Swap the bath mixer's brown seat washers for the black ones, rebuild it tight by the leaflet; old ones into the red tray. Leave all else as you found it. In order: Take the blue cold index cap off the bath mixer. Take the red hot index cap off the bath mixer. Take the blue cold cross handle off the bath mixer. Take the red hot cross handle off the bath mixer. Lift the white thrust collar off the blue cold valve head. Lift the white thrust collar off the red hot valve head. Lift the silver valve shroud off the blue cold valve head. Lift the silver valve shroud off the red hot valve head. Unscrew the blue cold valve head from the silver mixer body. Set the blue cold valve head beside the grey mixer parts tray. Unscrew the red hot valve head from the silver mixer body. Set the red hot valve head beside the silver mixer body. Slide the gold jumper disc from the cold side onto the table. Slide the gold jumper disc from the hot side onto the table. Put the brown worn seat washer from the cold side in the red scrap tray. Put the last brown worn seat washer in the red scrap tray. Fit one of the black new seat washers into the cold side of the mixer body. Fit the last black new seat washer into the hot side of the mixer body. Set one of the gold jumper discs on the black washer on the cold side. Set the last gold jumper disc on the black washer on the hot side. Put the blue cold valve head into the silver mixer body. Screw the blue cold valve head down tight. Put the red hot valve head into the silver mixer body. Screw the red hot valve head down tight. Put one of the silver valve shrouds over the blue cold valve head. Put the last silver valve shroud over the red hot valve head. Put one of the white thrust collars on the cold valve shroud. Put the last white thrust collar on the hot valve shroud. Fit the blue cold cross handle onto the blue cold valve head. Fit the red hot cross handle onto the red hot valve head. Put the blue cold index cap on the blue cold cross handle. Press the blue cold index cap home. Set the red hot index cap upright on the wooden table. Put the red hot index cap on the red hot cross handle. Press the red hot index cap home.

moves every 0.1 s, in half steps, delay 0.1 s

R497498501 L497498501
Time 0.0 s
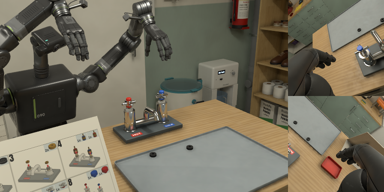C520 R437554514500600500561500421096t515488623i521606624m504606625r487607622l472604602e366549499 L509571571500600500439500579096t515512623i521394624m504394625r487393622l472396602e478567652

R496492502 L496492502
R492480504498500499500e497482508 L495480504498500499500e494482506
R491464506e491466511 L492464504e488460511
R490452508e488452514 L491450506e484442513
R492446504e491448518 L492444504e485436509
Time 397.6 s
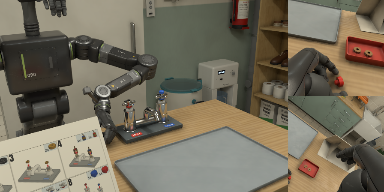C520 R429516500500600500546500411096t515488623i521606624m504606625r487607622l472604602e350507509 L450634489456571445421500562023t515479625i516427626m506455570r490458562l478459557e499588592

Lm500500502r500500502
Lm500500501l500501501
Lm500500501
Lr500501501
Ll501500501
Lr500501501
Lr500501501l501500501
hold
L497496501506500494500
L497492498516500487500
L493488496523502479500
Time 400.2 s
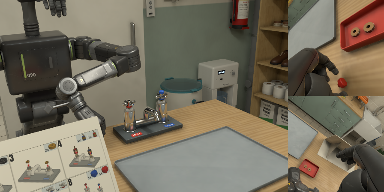C520 R429516499500600500546500411096t515488623i521606624m504606625r487607622l472604602e350507509 L449631488511598514423500563023t515480625i516427626m506456574r490460566l479461560e479568552

L493500496525500476500e445488457
L493500496527500477500
L495500497527500477500t500496499i500503499
L495504497527502477500t500492498i500508498m500500499r500500499l500500499
L495506497527502477500t500498500i500502500m499500500r500500501l500501500
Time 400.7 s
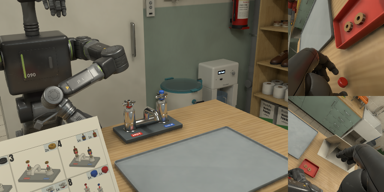C520 R428516499500600500546500411096t515488623i521606624m504606625r487607622l472604602e350507509 L449632487530588537423500563022t515479625i516428626m506456574r490460566l479461560e466567541

L495508497525502476500t500496500i500504500m500500499r500500499l500500499
L495508497525500476500t500493499i500507499m500500497r500500497l500500497
L495508497525500476500t500499500i500501500m500500501r500500501l501500500e439532477
L497508498520500480500t499503501i499497501r500500502l500500502e454536486
L497508501511502490500l500500502e479530496
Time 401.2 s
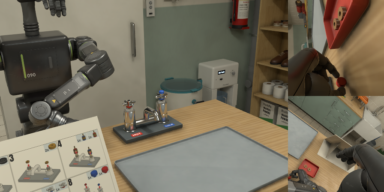C520 R428515499500600500546500411096t515488623i521606624m504606625r487607622l472604602e350507509 L448633487547569556423500564009t515471624i516436625m506457572r490460564l479461558e451571534

L501504503t500496500i500504500
L501500503500500500500t500494500i500506500
L501500503500498500500t500493500i500506500
Lt500495500i500506500
L499498502t500497499i500504499
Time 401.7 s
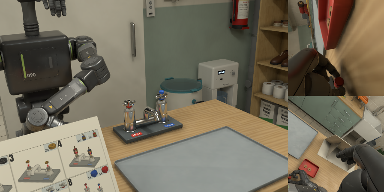C520 R428515499500600500546500411096t515488623i521606624m504606625r487607622l472604602e350507509 L448634487549563560423500564008t515470625i515436626m506457574r490460566l478461560e448575534

Lt501493497i501508497m500500498r500500498l501500498
Lt502489496i502512496m500500497r500500497
Lt502488496m500500497r500500497l501500497
L501496503m500500497r500500497
L499490502t501488497m500500497r500500497l501500497
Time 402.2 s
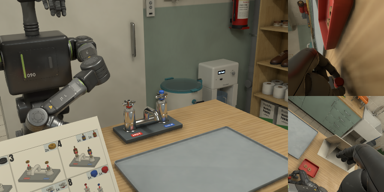C520 R428516499500600500546500411096t515488623i521606624m504606625r487607622l472604602e350507509 L448634487549563560423500564007t515469624i515438625m506456571r490460563l479461557e448575534

L499484502498502499500m500500497r500500497
L499478502
L501480503m500500497r500499497l500500498e501482498
hold
Lm500500497r500499498l500499498
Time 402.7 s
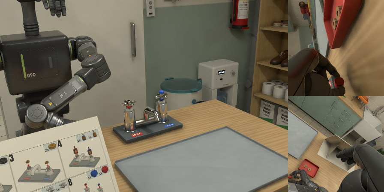C520 R428515499500600500546500411096t515488623i521606624m504606625r487607622l472604602e350507509 L448631487550564559423501564007t515469624i515438625m506456568r490460560l479461554e449572534

hold
Lm500500497r500499498l500499499
hold
hold
Lm500499499r499498499l500499499
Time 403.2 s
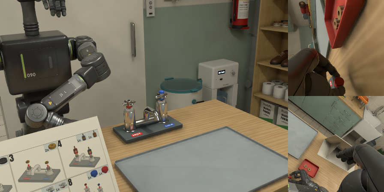C520 R428516499500600500546500411096t515488623i521606624m504606625r487607622l472604602e350507509 L448631487550563559423501564007t515469624i515438625m506456563r490459556l478459552e449572534

L501498503
hold
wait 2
L502496504491500511500
L504494505479500522500
L506492506472500525500e560474522
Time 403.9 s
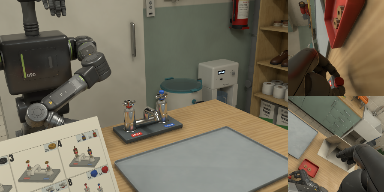C520 R428516499500600500546500411096t515488623i521606624m504606625r487607622l472604602e350507509 L448631487549566557424500564007t515469624i515438625m506455562r490457556l478458551e451572534

L503492507472498525500e552466522
L503492507472498525500e551476524
L504492505472500525500e557488533
L504494505472500525500e556496535
L503496507475500524500
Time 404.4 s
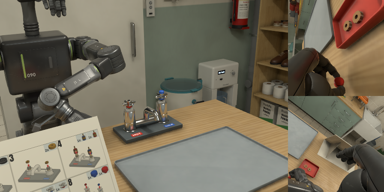C520 R428515499500600500547500411096t515488623i521606624m504606625r487607622l472604602e350507509 L449630487532587538423500564007t515469624i515438625m506455562r490457556l478458551e466566541

L503496507475500524500
L504496508473500523500
L504496508472498525500
L503498507472500525500
L503496507473500523500
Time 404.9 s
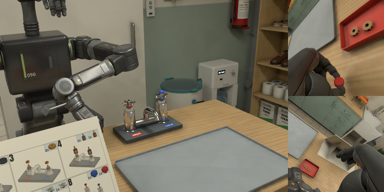C520 R429516499500600500546500411096t515488623i521606624m504606625r487607622l472604602e350507509 L449630488512598515423500564007t515469624i515438625m506455562r490457556l478458551e479567552

L503498507473500523500
L503498507472500525500
L503498507472500525500
L503498507473500523500
L503500507473500523500
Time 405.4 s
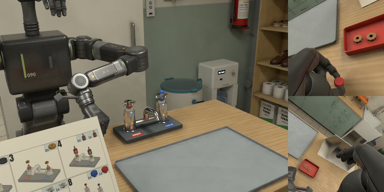C520 R429515500500600500546500411096t515488623i521606624m504606625r487607622l472604602e350507509 L449630488491599489423500564007t515469624i515438625m506455562r490457556l478458551e490572565

L503500507472500525500
L503502507472500525500
L504500505472500525500
L502502504472500525500
L501500506473500523500
